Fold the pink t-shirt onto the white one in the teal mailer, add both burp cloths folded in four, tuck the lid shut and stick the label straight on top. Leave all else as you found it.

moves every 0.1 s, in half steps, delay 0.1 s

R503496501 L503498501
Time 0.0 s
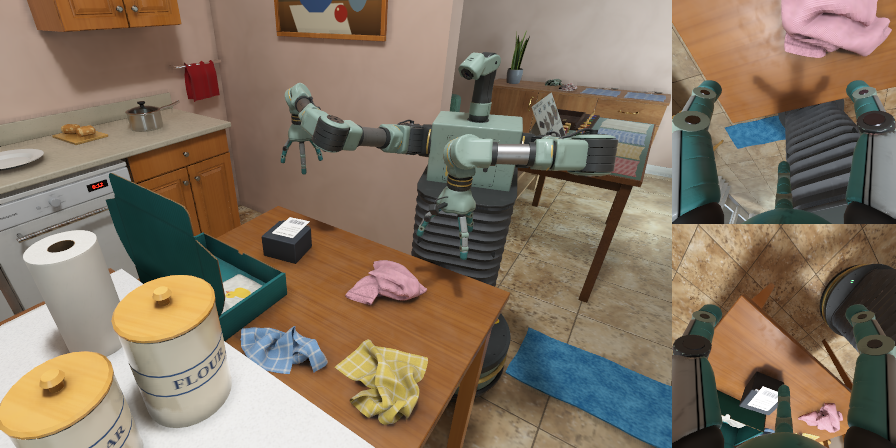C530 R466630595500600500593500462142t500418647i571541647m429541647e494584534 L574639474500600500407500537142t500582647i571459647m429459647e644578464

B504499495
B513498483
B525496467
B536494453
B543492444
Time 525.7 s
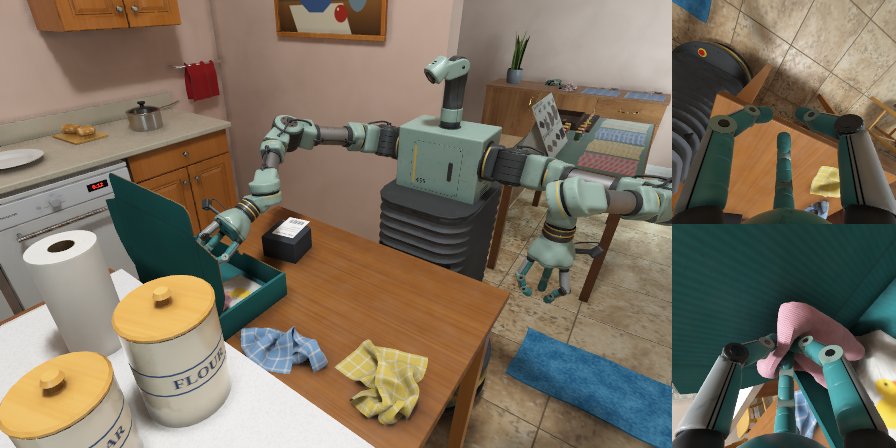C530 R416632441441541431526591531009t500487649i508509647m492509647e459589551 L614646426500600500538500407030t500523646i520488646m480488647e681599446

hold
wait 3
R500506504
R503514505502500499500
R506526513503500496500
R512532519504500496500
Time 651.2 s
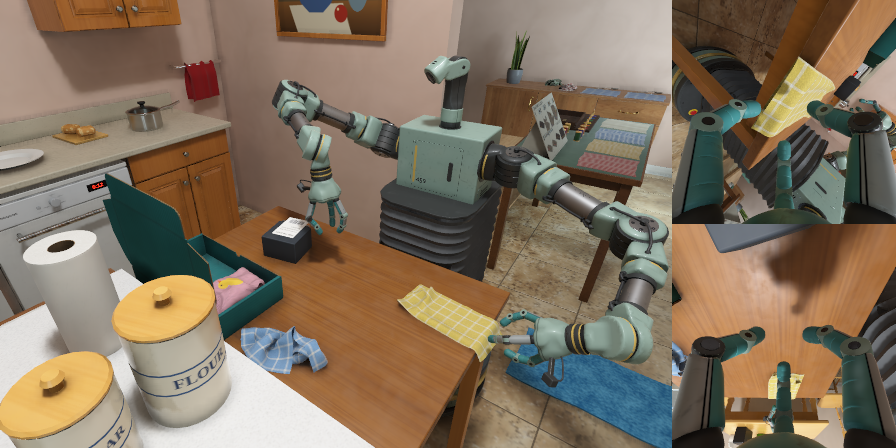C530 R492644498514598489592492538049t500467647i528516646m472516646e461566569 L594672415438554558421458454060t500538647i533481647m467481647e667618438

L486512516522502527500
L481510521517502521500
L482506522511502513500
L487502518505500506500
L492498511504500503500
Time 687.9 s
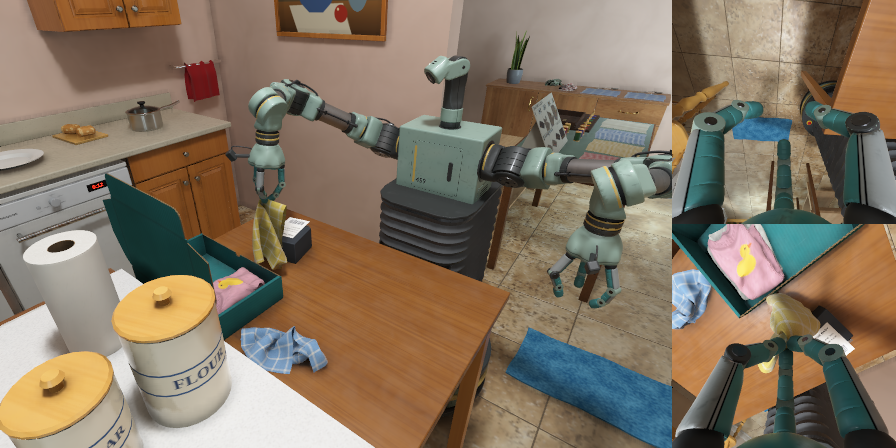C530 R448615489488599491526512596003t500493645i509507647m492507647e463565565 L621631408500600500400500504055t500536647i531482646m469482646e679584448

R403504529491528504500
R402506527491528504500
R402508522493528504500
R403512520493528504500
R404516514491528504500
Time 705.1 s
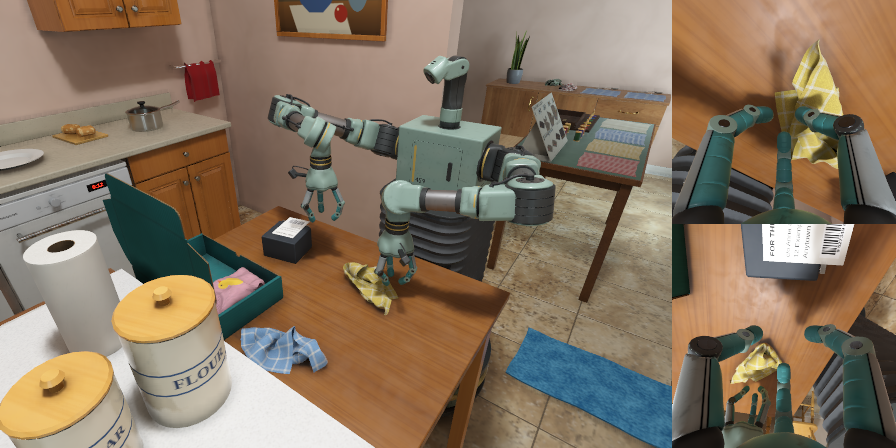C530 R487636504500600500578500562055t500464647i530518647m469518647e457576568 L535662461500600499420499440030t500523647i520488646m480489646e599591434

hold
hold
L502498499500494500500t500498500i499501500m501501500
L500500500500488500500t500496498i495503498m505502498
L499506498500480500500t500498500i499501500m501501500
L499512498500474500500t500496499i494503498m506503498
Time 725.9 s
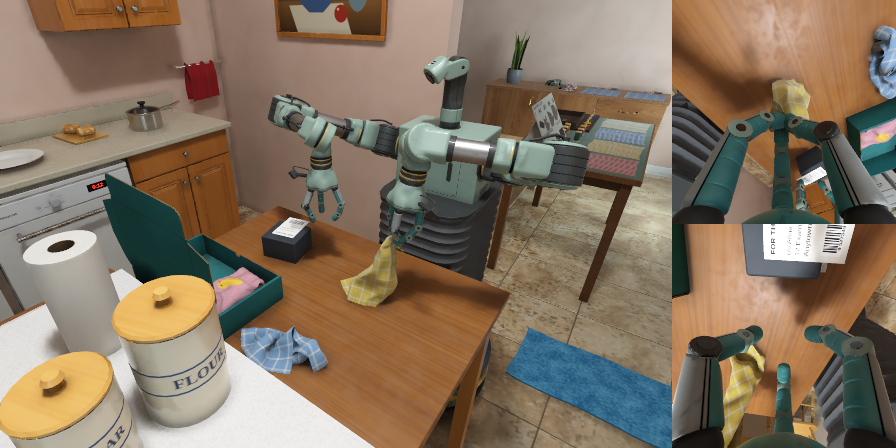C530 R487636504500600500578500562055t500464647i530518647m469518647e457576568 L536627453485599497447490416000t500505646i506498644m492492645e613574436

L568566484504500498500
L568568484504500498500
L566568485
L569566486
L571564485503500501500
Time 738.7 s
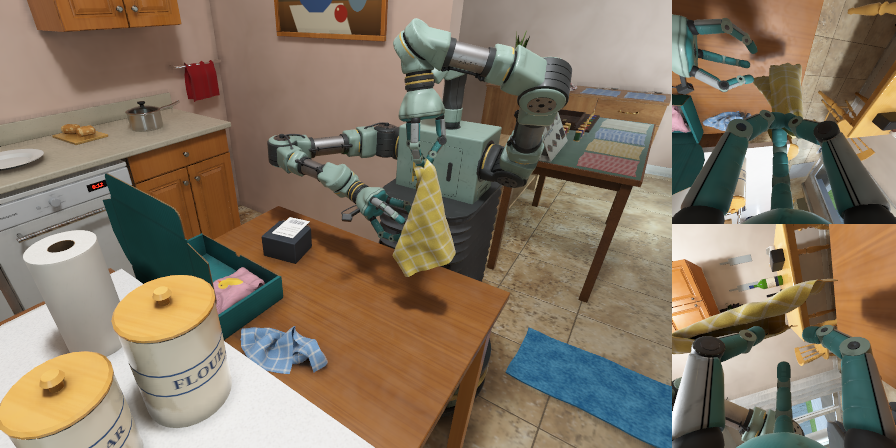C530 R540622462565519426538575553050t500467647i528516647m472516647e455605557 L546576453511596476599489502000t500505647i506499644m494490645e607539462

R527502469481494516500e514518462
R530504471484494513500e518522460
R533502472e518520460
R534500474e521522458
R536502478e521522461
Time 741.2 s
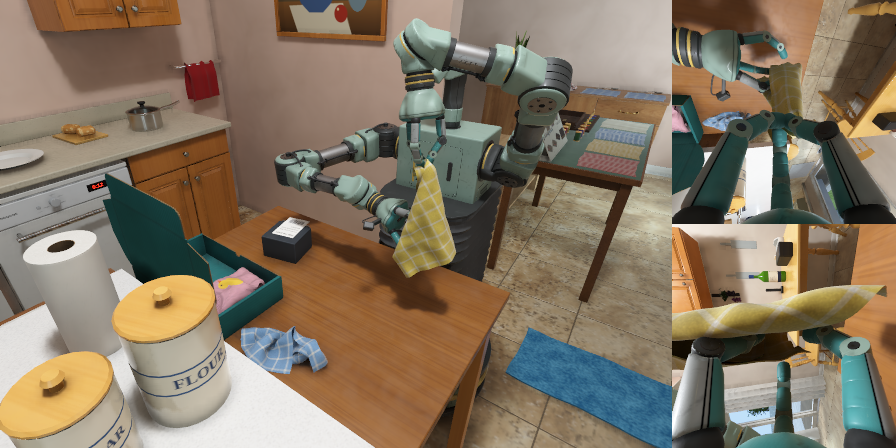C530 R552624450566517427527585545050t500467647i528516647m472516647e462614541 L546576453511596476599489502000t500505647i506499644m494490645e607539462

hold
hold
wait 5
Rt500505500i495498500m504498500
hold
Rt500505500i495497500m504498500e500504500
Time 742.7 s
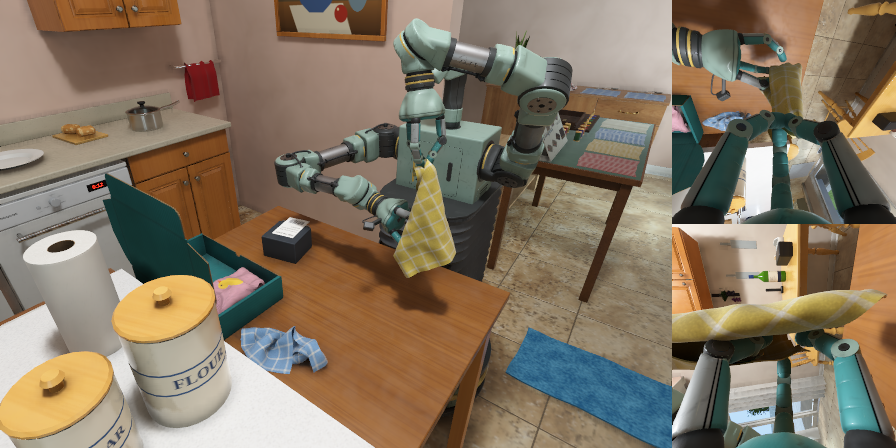C530 R552624451566517427527585545031t500477647i520511647m479512647e462615541 L546576453511596476599489502000t500505647i506499644m494490645e607539462

Rt500505500i495497500m504497500
Rt500505500i495497500m504497500
Rt500505500i495497500m504497500
Rt500505500i495497500m505498500
Rt500505500i495497500m505498500
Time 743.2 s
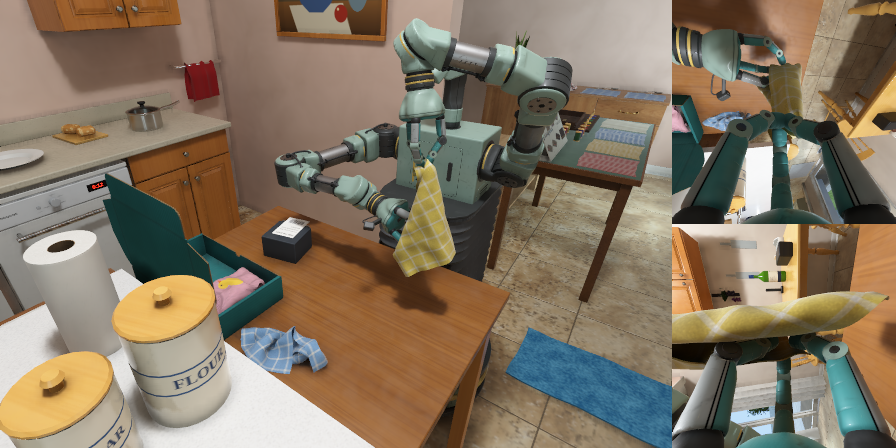C530 R552624451566517427527585545016t500485647i513507647m484509647e462615541 L546576453511596476599489502000t500505647i506499644m494490645e607539462

Rt500505500i495497500m505498500
Rt500505500i495497500m505497500
Rt500505500i495497500m505497500
Rt500505500i494497500m505497500
Rt500506500i494497499m506497500
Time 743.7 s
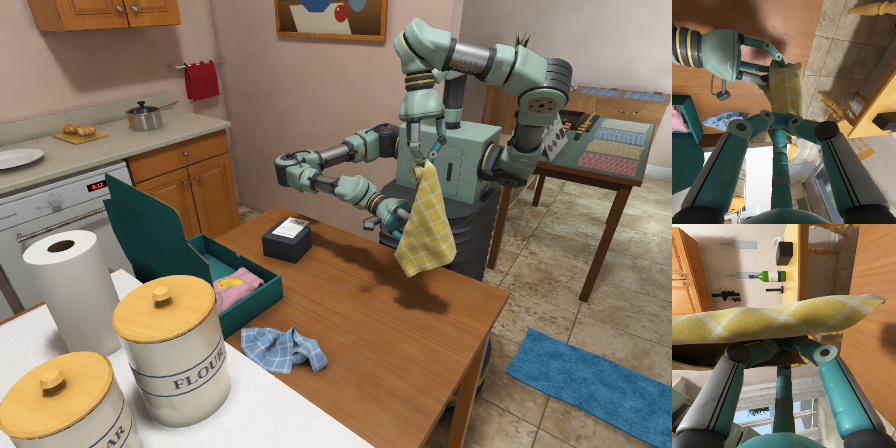C530 R552624451566517427527585545002t500492647i507503648m490506648e462615541 L546576453511596476599489502000t500505647i506499644m494490645e607539462

Rt500507499i493497498m507496499
Rt500505498i494497497m505497497
Rt500516491i478488486m521487486
Rt500526482i466481471m533480472
Rt500532475i460477459m540476461
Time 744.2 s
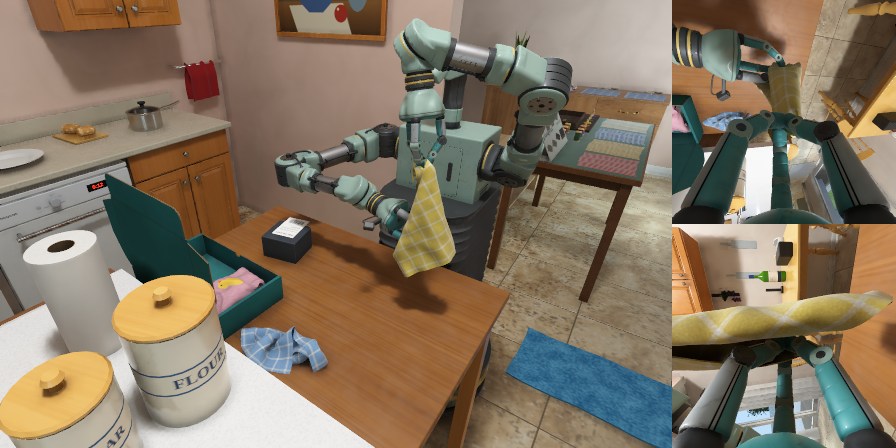C530 R552624451566517427527585545000t500494648i505503649m491506649e462615541 L546576453511596476599489502000t500505647i506499644m494490645e607539462

hold
R504494503e500504500
Rt500530477m539475460e502508499
R503496505
hold
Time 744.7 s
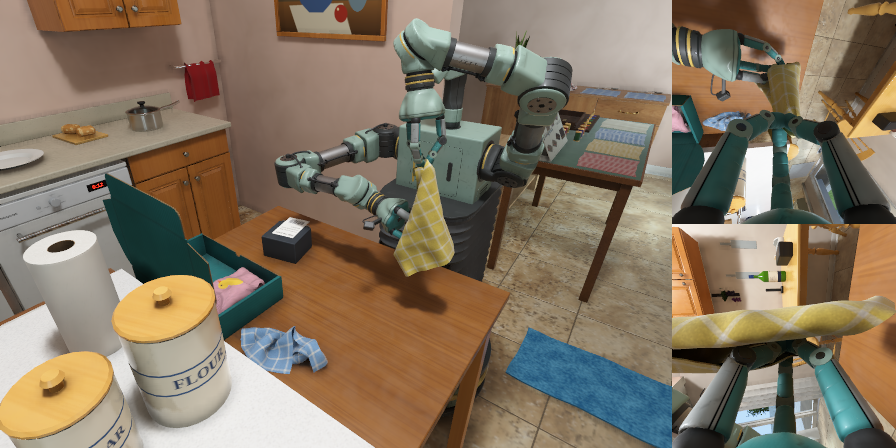C530 R552624451566518427527585545000t500496646i505503649m494508649e462616541 L546576453511596476599489502000t500505647i506499644m494490645e607539462

R504500504500498500500
hold
R504496503
R504496503
hold
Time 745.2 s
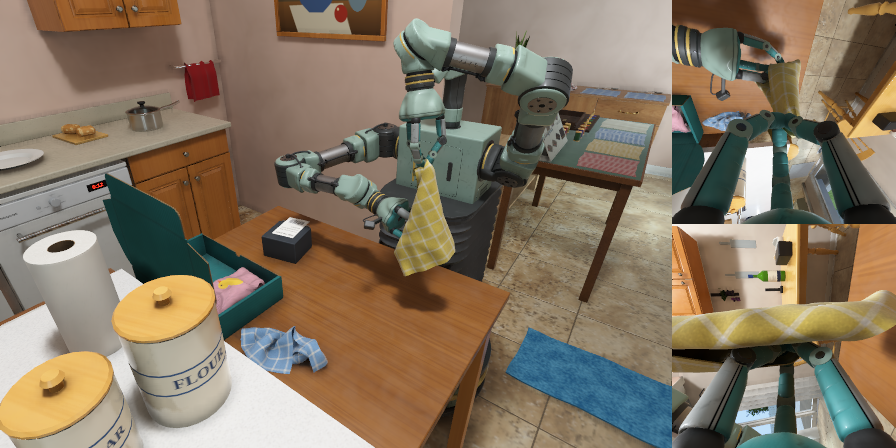C530 R553624451566517427527585545000t500496646i505503649m494508649e462616541 L546576453511596476599489502000t500505647i506499644m494490645e607539462

R504496504
hold
R504496504
hold
R504496503
hold
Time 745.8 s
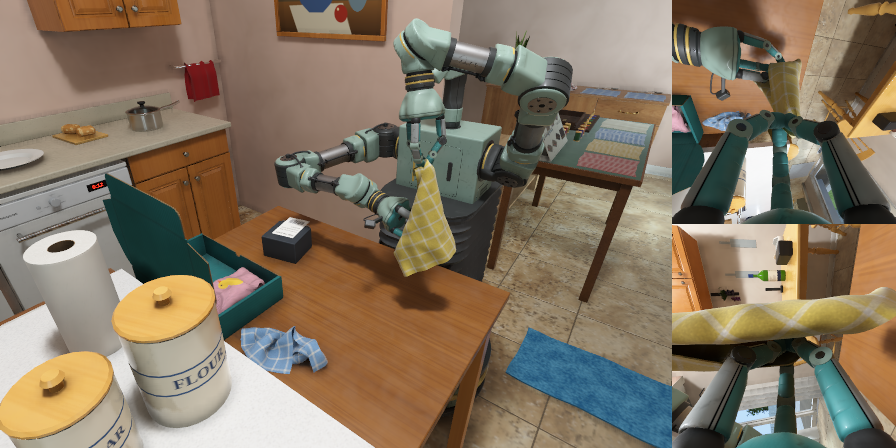C530 R553623451566517427527585545000t500496646i505503649m494508649e462616541 L546576453511596476599489502000t500505647i506499644m494490645e607539462

R504496503
hold
hold
hold
hold
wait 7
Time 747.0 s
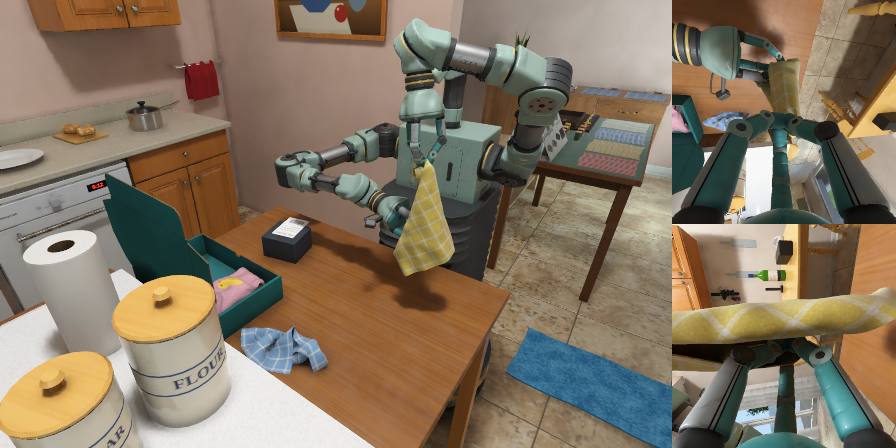C530 R553623451566517427527585545000t500496646i505503649m494508649e462616541 L546576453511596476599489502000t500505647i506499644m494490645e607539462

hold
hold
hold
hold
hold
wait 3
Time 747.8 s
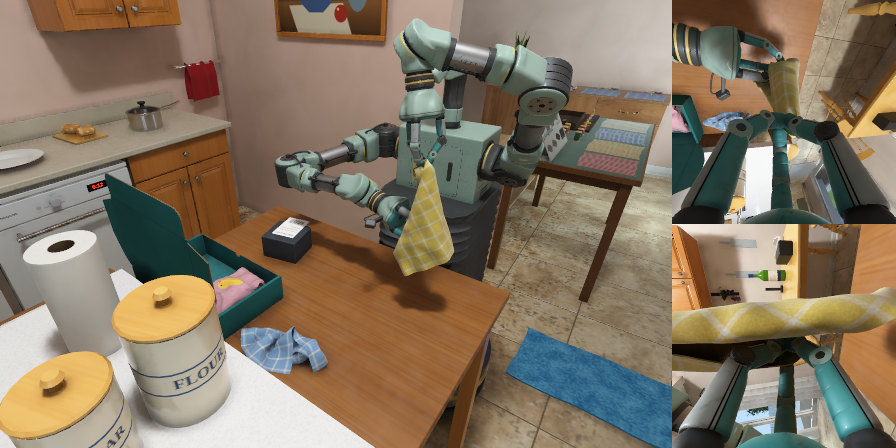C530 R553623451566517427527585545000t500496646i505503649m494508649e462616541 L546576453511596476599489502000t500505647i506499644m494490645e607539462

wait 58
R498498505502500504500 L509500500501500502500
R496498509506500508500 L516502496502502504500
R489498514512500514500 L526506489503504505500
R487496518516500519500 L533508486505506506500
R483496520519498520500 L537510484506506508500
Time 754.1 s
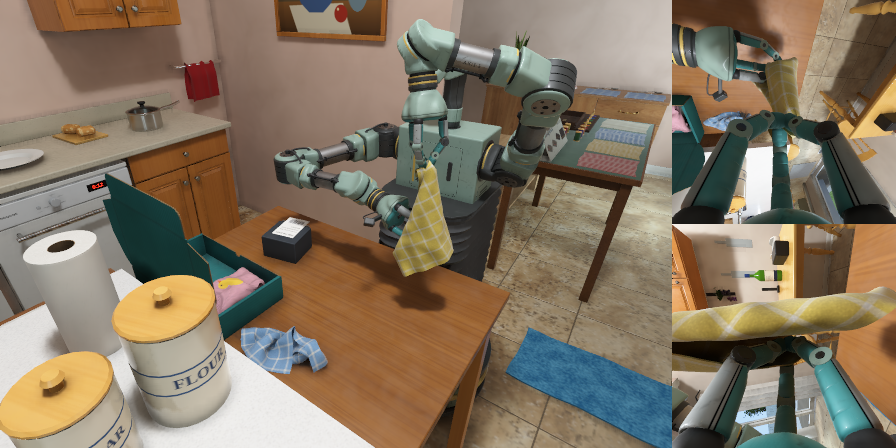C530 R552623452566522428524585547000t500496646i505503649m494508649e461611542 L548577452510597477600490501000t500505647i506499644m494490645e609540460

R481494521520498521500 L538512486506506508500
R479496521520498521500 L534512487506506508500
R480494523521500523500 L531514491505506506500
R479494526521500523500 L528514493506508508500
R479494529519500524500 L524516495506508508500
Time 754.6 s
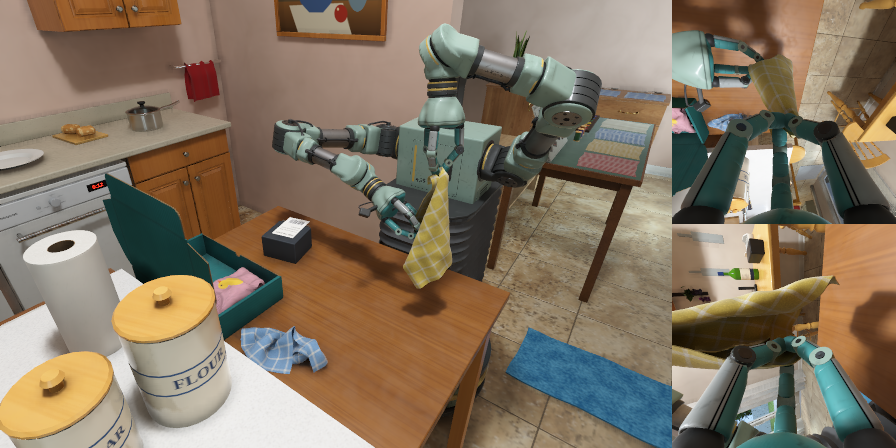C530 R548624456562541433511580559000t500496646i505503649m494508649e462587545 L554580449503598481600496496000t500505647i506499644m494490645e619544454

R476492532519500524500e534390523 L522516496509510509500
R475488535519498524500e524422526 L523518497509510509500
R475484539519498524500 L523520502512512510500
R475480544519496524500 L522522504512512510500
R477476547519496524500 L520524508512512510500
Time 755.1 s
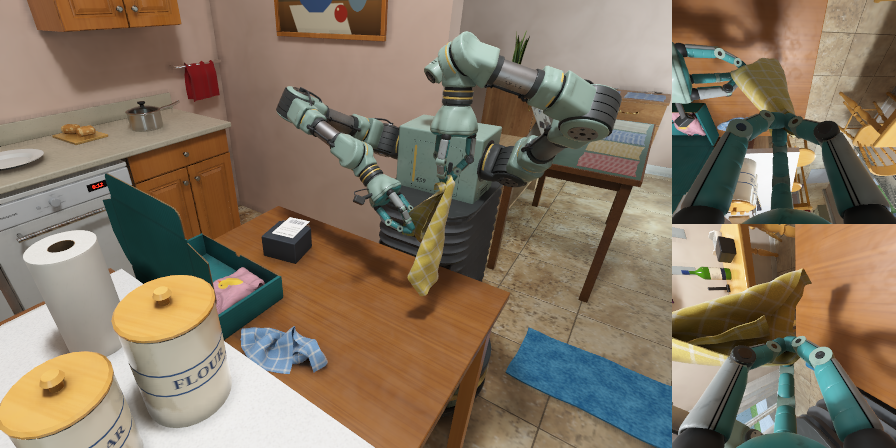C530 R542622462554559440498573569000t500496646i505503649m494508649e468566550 L559584448496599487599502489000t500505647i506499644m494490645e626551448

R479472547519496524500 L519524511512512510500
R480470546519496524500 L518526513512514510500
R481470543518498522500 L518526513512514510500
R483468542518496522500 L516528514511514508500
R485468541518496522500 L515528517509514509500
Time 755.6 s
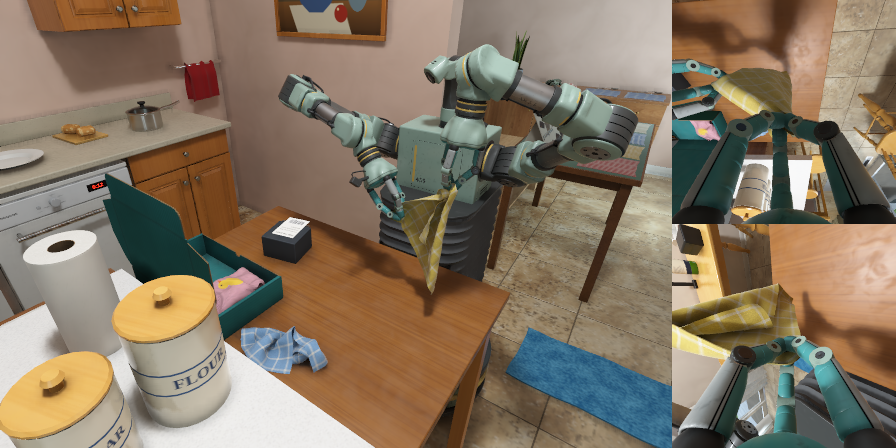C530 R537618472544574449485562577000t500496646i505503649m494508649e469559556 L562589450489599496598510480000t500505647i506499644m494490645e633559442

R488468538519496524500 L513528518506514508500
R489466537519496524500 L514530520505514506500
R491464536521496523500 L513532522503514505500
R493460535520496521500 L514534524503514505500
R496458536520494521500 L514534524503514505500
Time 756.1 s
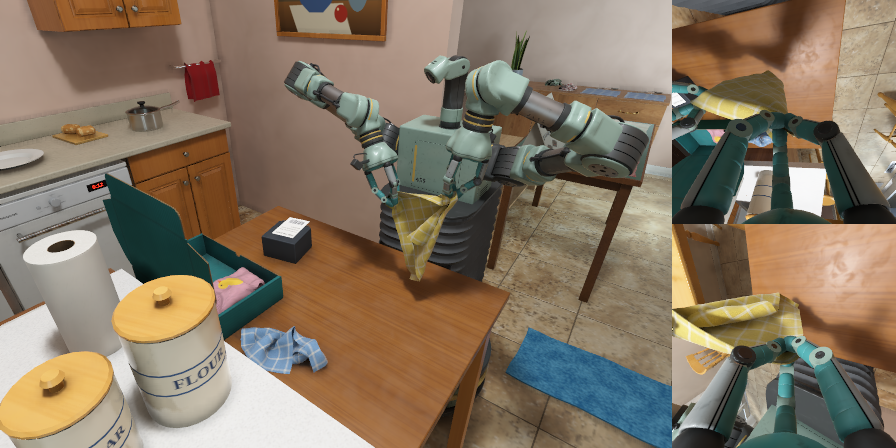C530 R534612479532586461474548584000t500496646i505503649m494508649e475550559 L565596453483599502594516472000t500505647i506499644m494490645e637566438

R495458534520494521500 L513534525504514504500
R497462530516496519500 L512530523504512504500
R498468523514498515500 L508524521502510504500
L507514514501506502500
R500488509
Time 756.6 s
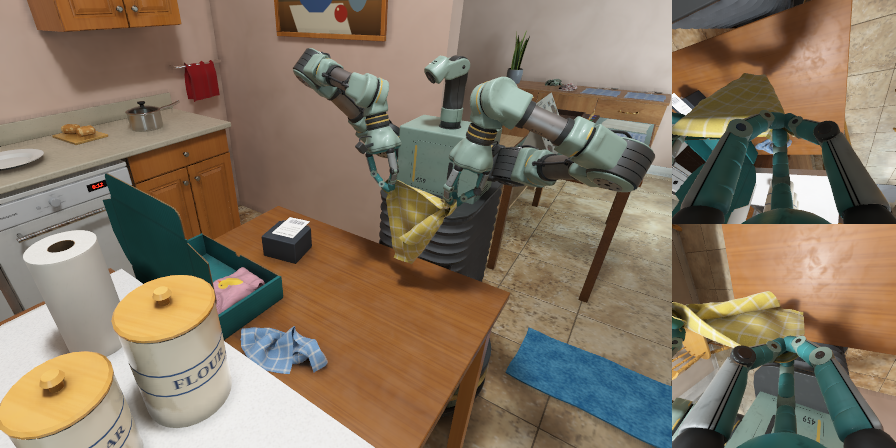C530 R533605486521594473466532588000t500496646i505503649m494508649e482542560 L567603457480598506591520464000t500505647i506499644m494490645e640573436

hold
hold
hold
hold
hold
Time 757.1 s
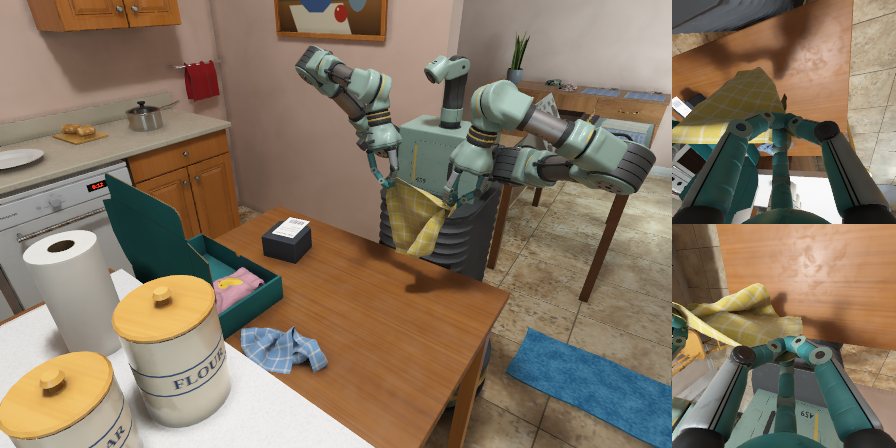C530 R533603487519595476465530589000t500496646i505503649m494508649e483541560 L568604458480598506590521462000t500505647i506499644m494490645e641574436

L499498503
R497498504 L497498504
hold
L497496504
R499498503
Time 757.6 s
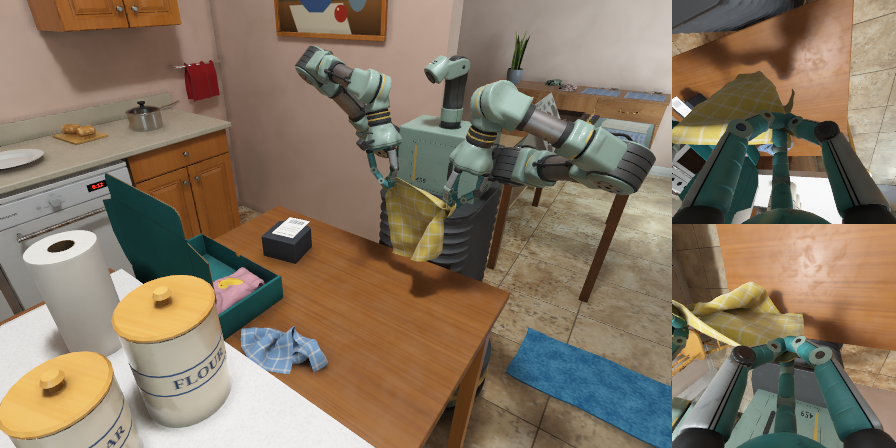C530 R532603487519595476465530589000t500496646i505503649m494508649e483541560 L568604458480598506590521462000t500505647i506499644m494490645e641574436

hold
hold
hold
hold
hold
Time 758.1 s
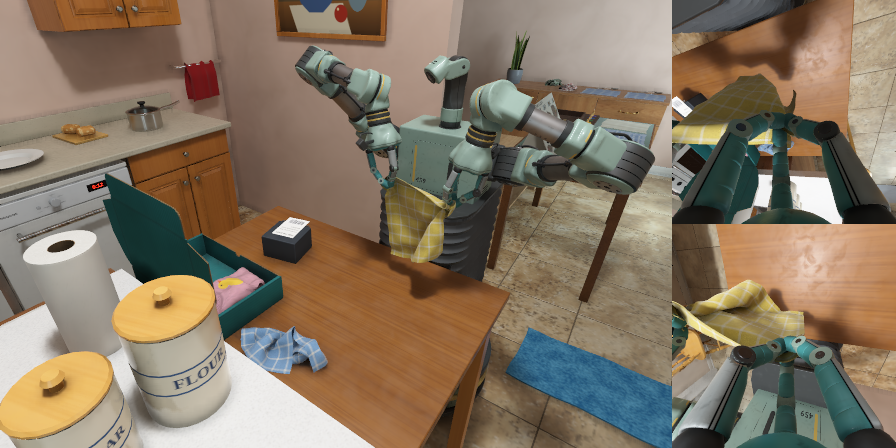C530 R532603487519595476465530589000t500496646i505503649m494508649e483541560 L567604458480598506590521462000t500505647i506499644m494490645e640573436

hold
hold
hold
hold
hold
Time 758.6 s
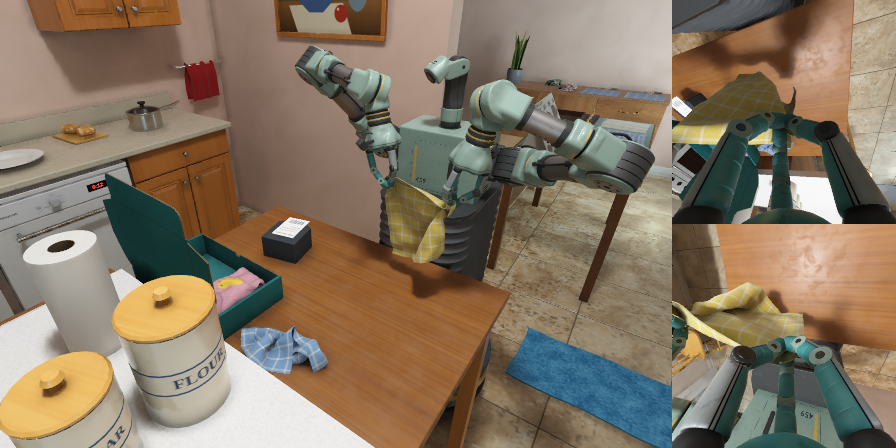C530 R532603487519595476465530589000t500496646i505503649m494508649e483541560 L567604458480598506590521462000t500505647i506499644m494490645e640573436

hold
hold
hold
hold
hold
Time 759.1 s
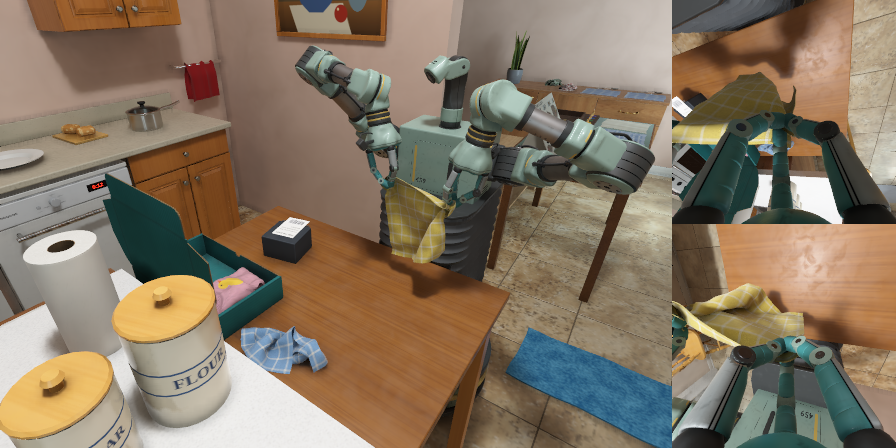C530 R532603487519595476465530589000t500496646i505503649m494508649e483541560 L567604458480598506590521462000t500505647i506499644m494490645e640573436

hold
hold
hold
hold
hold
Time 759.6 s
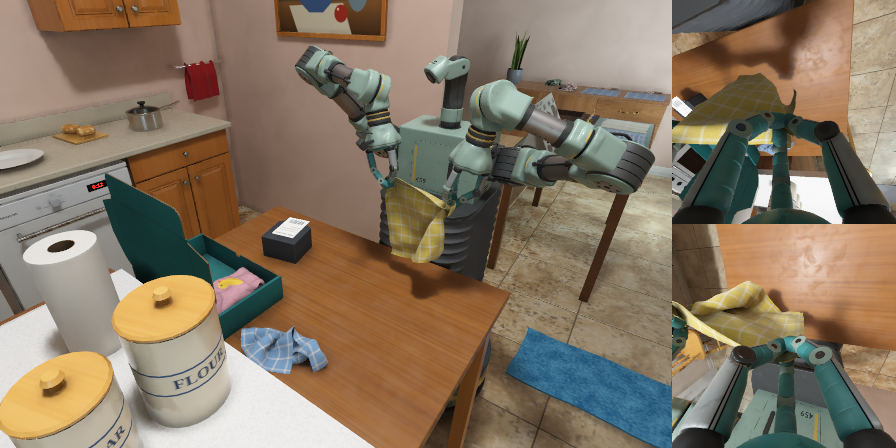C530 R532603487519595476465530589000t500496646i505503649m494508649e483541560 L567604458480598506590521462000t500505647i506499644m494490645e640573436

hold
hold
hold
hold
hold
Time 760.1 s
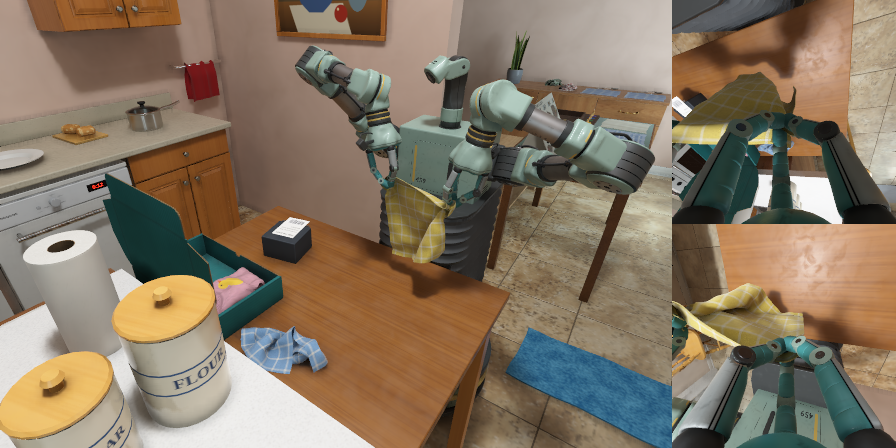C530 R532603487519595476465530589000t500496646i505503649m494508649e483541560 L567604458480598506590521462000t500505647i506499644m494490645e640573436

hold
hold
hold
hold
hold
hold
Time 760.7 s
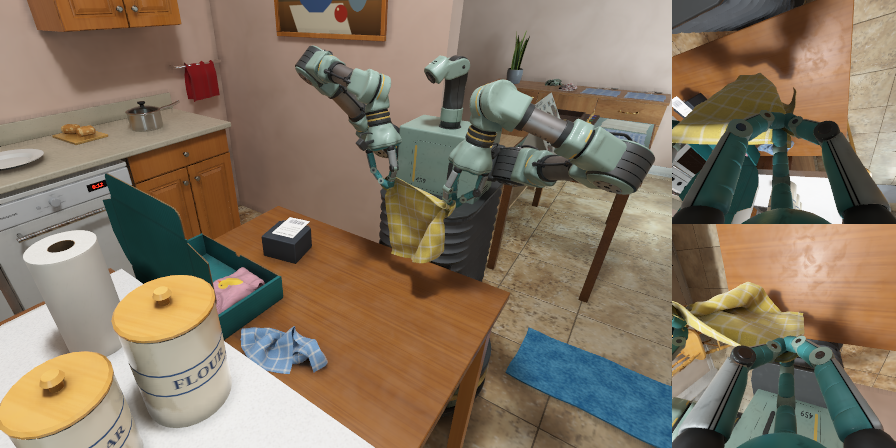C530 R532603487519595476465530589000t500496646i505503649m494508649e483541560 L567604458480598506590521462000t500505647i506499644m494490645e640573436

hold
R500498500 L500498500
R495498489499500503500 L496498488497502499500
R489498474500500504500 L491498473
R482500451502500508500e521498461 L482498451494506496500
R476500434501500511500e529500447 L476500434493506495500
R471502420501500511500e534504438 L470500421491508496500
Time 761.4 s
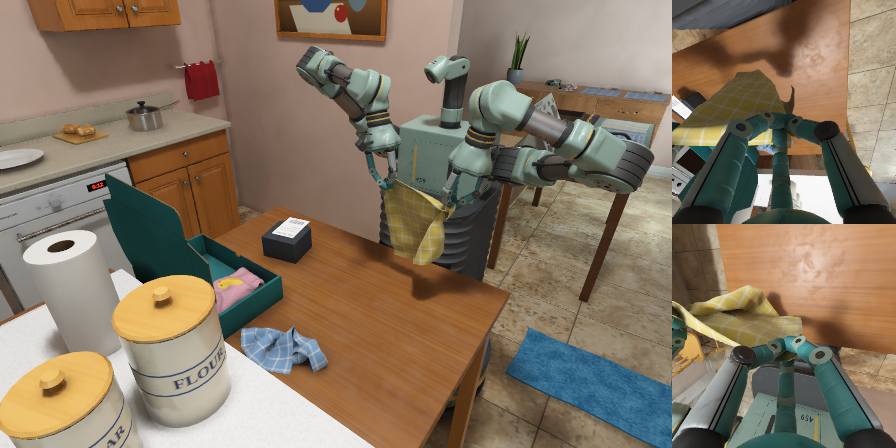C530 R531603483517595476465529589000t500496646i505503649m494508649e484541557 L566604455481598505590520461000t500505647i506499644m494490645e640573436

R470502417501502511500e534508434 L470502417491508496500
R468502418502502513500 L468502418490508494500
R468504418500502513500 L468504418490508494500
R467508420 L466508419490506498500
R466512419497500508500 L466510419490502503500
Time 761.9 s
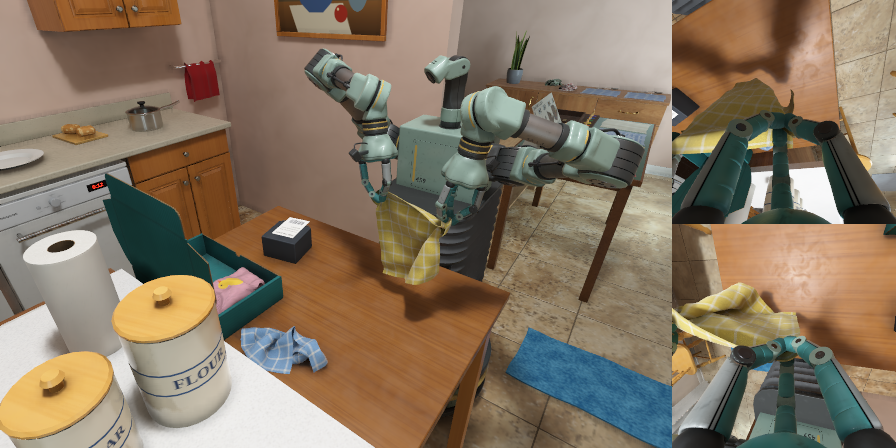C530 R524604466509597477463524590000t500496646i505503649m494508649e491542544 L560605437485599501588513455000t500505647i506499644m494490645e634570436

R465516421 L465516421491500504500
R465522421498500505500 L463522422491500504500
R463530427 L465530426491500504500
R466538432497502504500 L467538434491500504500
R474554453497502504500 L477554454492498506500
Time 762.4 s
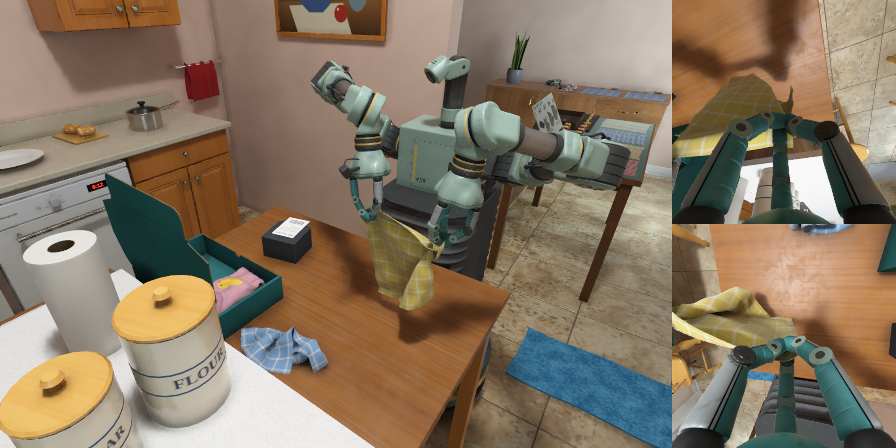C530 R517609449505597477462523590000t500496646i505503649m494508649e496549531 L552609420483599496587513453000t500505647i506499644m494490645e628572435

R487568478497500504500 L487568478
R497578504 L497578504
R504582522 L504580521
R510578538 L510578538500500500500
R513574549 L515574548503500496500
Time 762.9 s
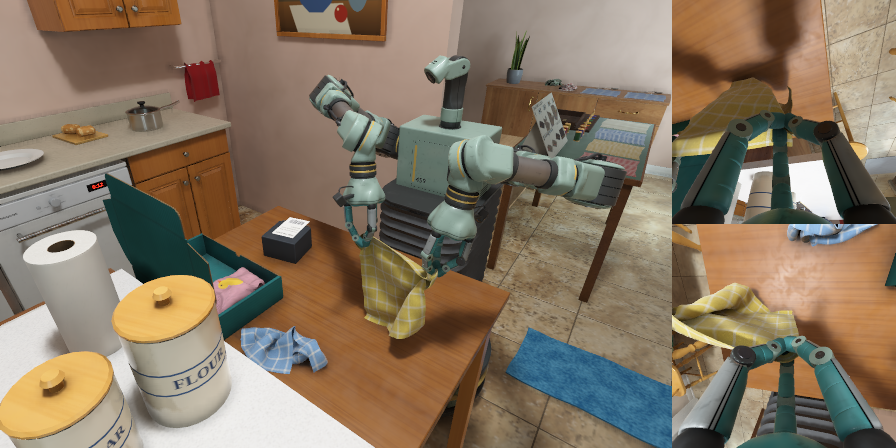C530 R514623443503597476462523590000t500496646i505503649m494508649e494556526 L549623415481598492587513453000t500505647i506499644m494490645e628581432

R519566560499500498500 L519566560504500496500
R522560567e473504522 L522558567506500495500
R523554573501500497500e474500524 L522552572506502495500
R524550575501500497500e478498522 L523550573506502495500
R524550575 L523550573506500495500
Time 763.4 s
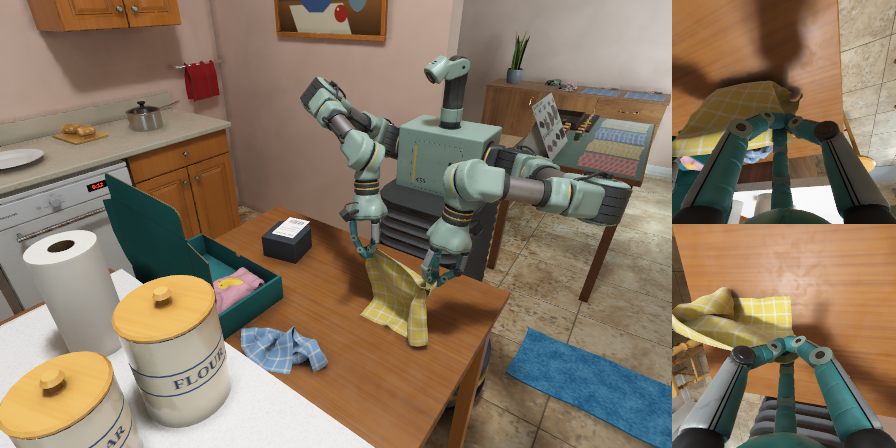C530 R518637455504597476462524589000t500496646i505503649m494508649e488558530 L553637426484599495588512454000t500505647i506499644m494490645e632590430

R523552573501500497500 L523554573506500495500
R522556574501500497500 L522556572505500497500
R521556572 L522556572
R521556572501500497500 L522556570504500500500
R521556572501500497500 L522554572504500500500
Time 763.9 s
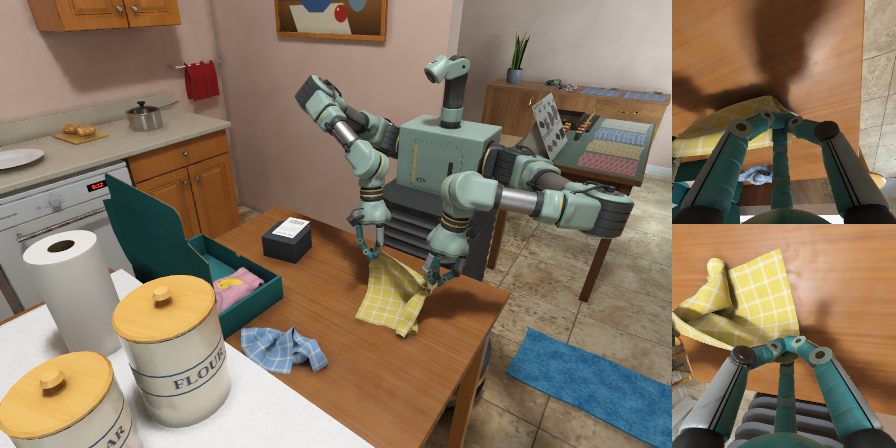C530 R522648469505597476463524590000t500496646i505503649m494508649e484558534 L558649441486599498588512454000t500505647i506499644m494490645e635597429

R522554572 L522554572505500497500
R523554573501500497500 L522554572
R524552575 L523552573503502492500
R523550573 L522550572502502490500
R522542565e497518490 L519542564502502490500
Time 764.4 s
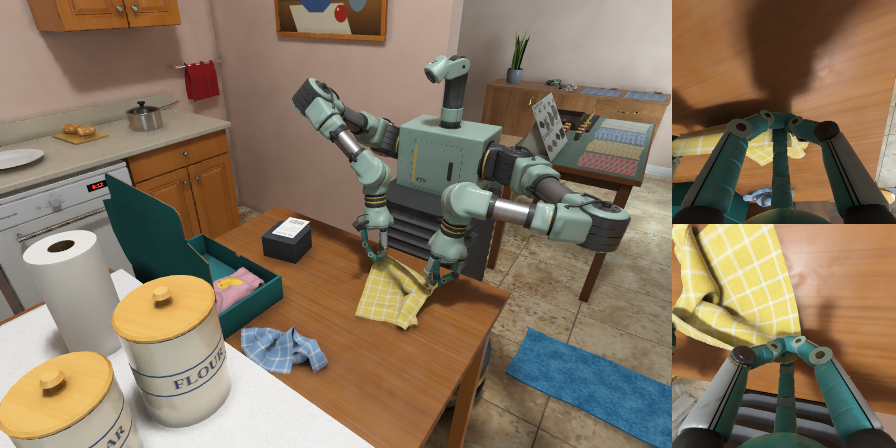C530 R527660483507597476463524590000t500496646i505503649m494508649e482560535 L563660455488599501588511454000t500505647i506499644m494490645e635605429

R517532552e497516490 L516532550500500491500
R510518533 L510518533
R506508517 L506506517501500497500
hold
hold
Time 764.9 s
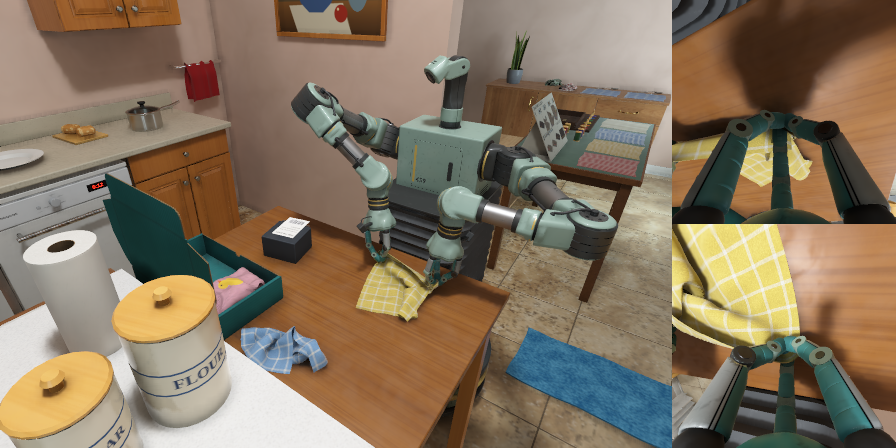C530 R530666492507597476463524590000t500496646i505503649m494508649e481562533 L566667464493600501588507454000t500505647i506499644m494490645e631608429

hold
Lm529523472
Lt500483487i480509484m519517483
Lt500507497i503496498m497504497
Lt500522500i520486502m480494501
Lt500527501i523483504m476492503
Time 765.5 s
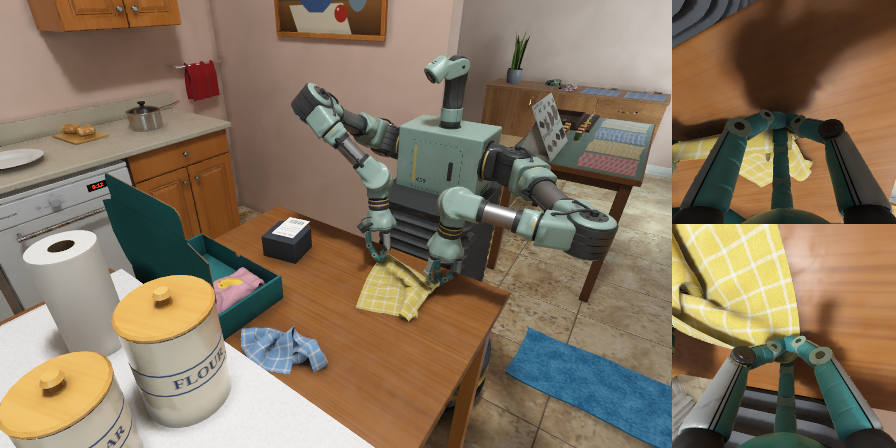C530 R530666493507597477463524590000t500496646i505503649m494508649e481563533 L566667464493600502588507454009t500513645i510496643m490491644e631608429

Lt500521502i522485504m478491503
Lt500509500i510494501m490495501
Li502498500m498499500
Lm501500500
Li499501500
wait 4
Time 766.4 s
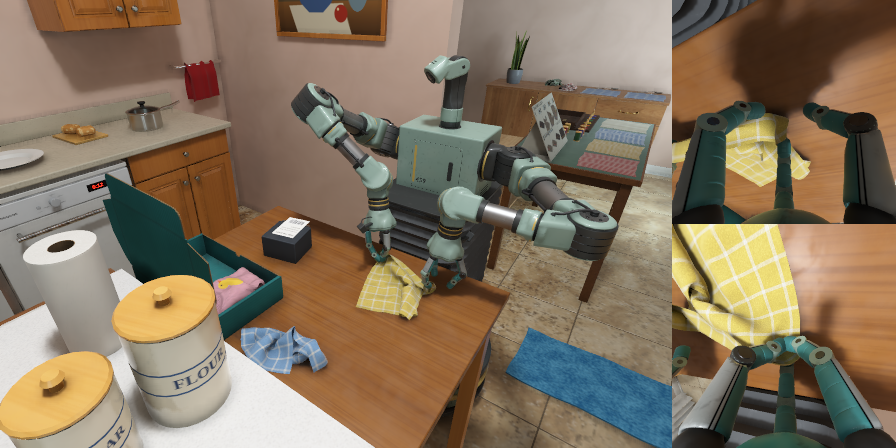C530 R530666493507597477463524590000t500496646i505503649m494508649e481563533 L566667464493600502588507454050t500533646i529484647m471484647e631608429

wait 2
L501488502499502498500
L504476503499506498500
L509460500498514496500
L513450498496522497500
L515452495496532497500
L515458490498540496500
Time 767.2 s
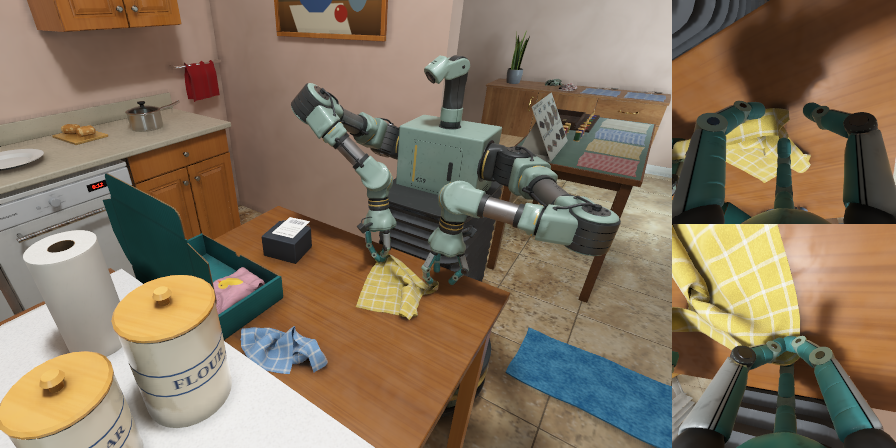C530 R530666493507597477463524590000t500496646i505503649m494508649e481563533 L567662464495600502585505448050t500533646i529484647m471483647e631605429

L518466487498546496500e516460505
L519472484497548495500
L518476482496548497500
L517478480498546496500
L517482480498546496500
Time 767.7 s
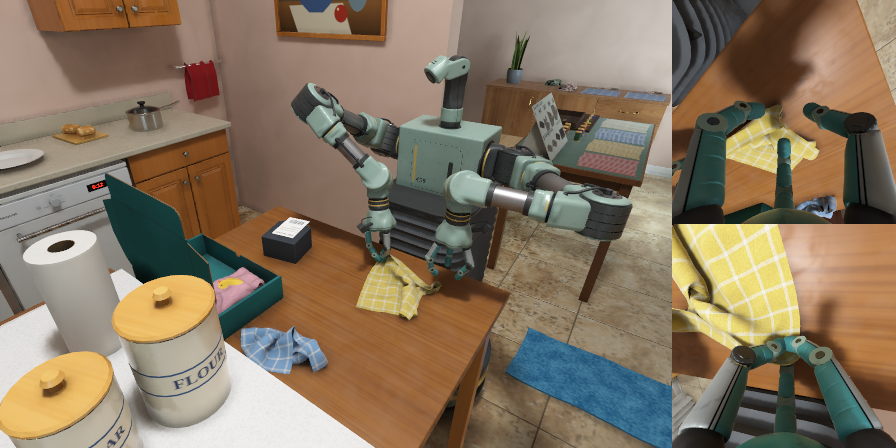C530 R530666493507597477463524590000t500496646i505503649m494508649e481563533 L571655461497600501565502424050t500533646i529484647m471483647e635597429

L517484480498546496500
L516488483496548497500
L514490484496548497500
L513492487499548498500
L512492487499548498500
